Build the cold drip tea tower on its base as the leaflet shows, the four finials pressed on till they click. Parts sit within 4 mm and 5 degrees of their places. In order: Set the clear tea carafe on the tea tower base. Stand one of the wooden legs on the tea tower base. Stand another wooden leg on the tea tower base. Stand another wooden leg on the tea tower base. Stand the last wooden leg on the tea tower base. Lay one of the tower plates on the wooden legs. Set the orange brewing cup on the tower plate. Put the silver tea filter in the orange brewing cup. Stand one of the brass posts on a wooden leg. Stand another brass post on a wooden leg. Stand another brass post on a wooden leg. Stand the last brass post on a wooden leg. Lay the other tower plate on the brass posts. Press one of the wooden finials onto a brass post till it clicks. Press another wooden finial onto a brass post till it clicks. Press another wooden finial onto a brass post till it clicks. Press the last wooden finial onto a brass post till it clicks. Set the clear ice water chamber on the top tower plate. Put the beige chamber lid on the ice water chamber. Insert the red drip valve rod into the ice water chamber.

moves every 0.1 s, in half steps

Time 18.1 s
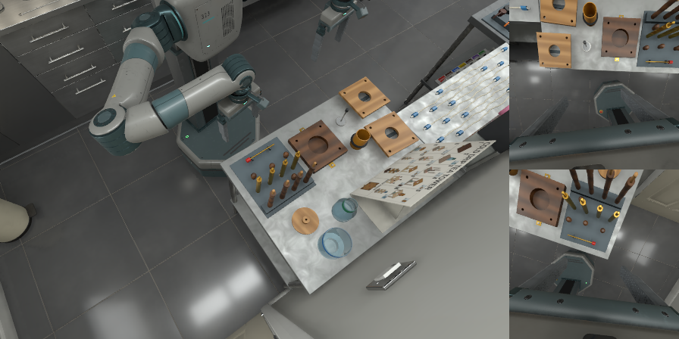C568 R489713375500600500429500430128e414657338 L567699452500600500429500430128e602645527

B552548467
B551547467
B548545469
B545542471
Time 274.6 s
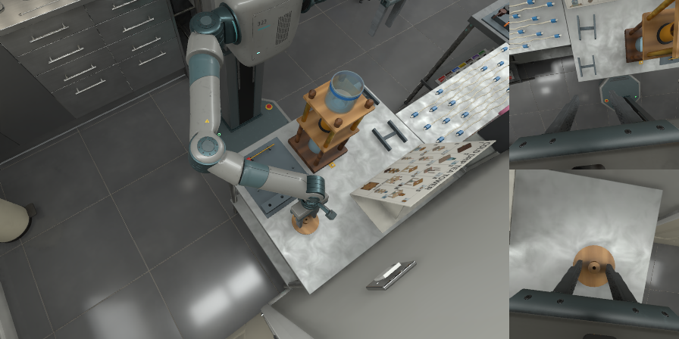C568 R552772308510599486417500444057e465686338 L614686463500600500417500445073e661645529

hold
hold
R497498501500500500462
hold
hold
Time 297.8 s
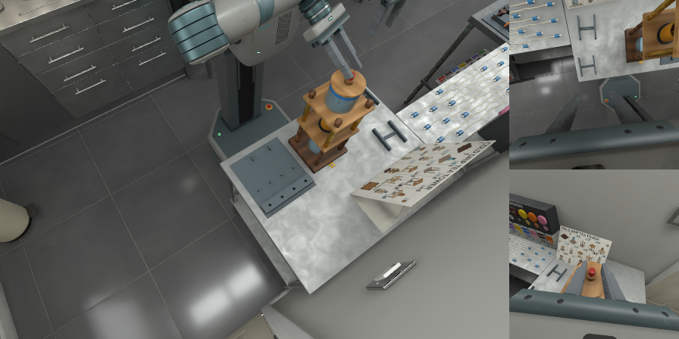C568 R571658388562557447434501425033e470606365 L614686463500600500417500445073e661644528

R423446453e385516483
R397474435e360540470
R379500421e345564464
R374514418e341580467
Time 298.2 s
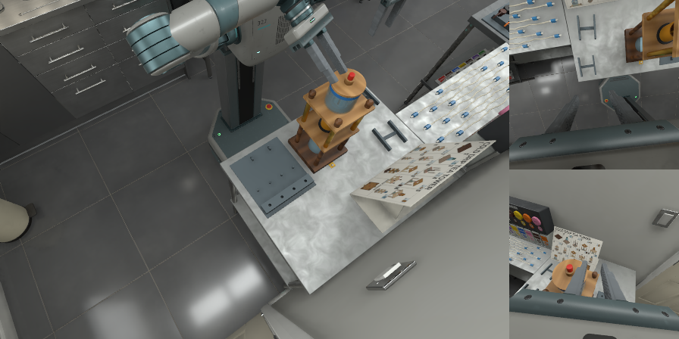C568 R558654379562557447434501424033e450611362 L614686463500600500417500445073e661644528

R377520420e343588476
R385522426e352590486
R406518442
R431514459
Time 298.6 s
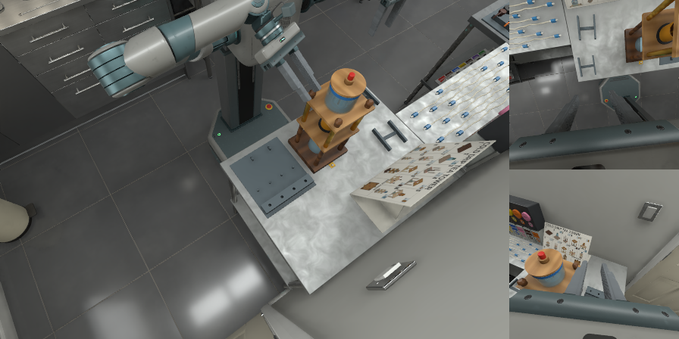C568 R538657366563557447435501424033e425625358 L614686463500600500417500444073e661645529

R460506477
hold
hold
hold
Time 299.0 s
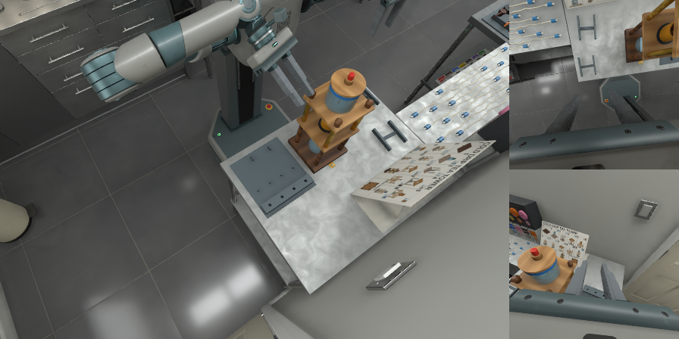C568 R535658363562557447434501424033e419629358 L614686463500600500417500444073e661644528

hold
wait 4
R501498503
hold
hold
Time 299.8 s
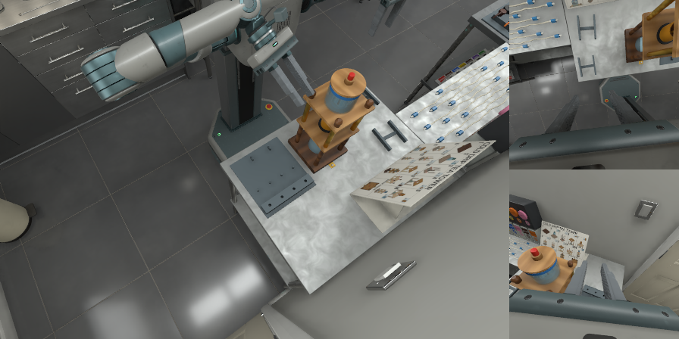C568 R535658363562557447434501425033e419629358 L614686463500600500417500445073e661644528

hold
hold
hold
hold
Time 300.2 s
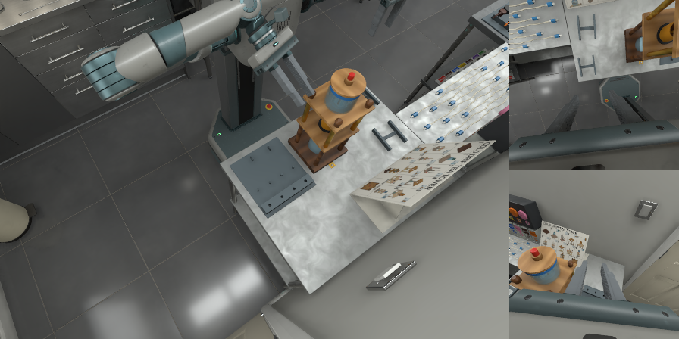C568 R535658363562557447434501425033e420629358 L614686463500600500417500445073e661644528

hold
hold
hold
hold
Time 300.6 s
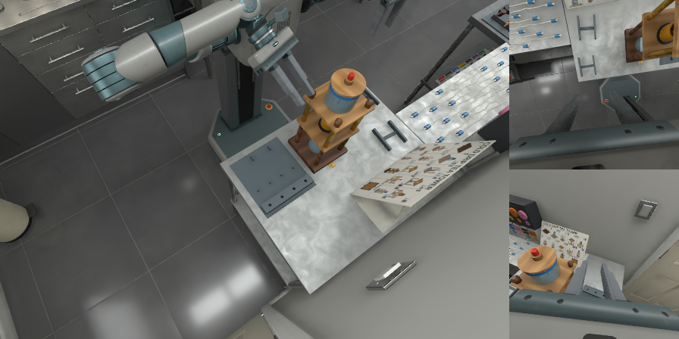C568 R535658363562557447434501425033e420629358 L614686463500600500417500445073e661644528

done
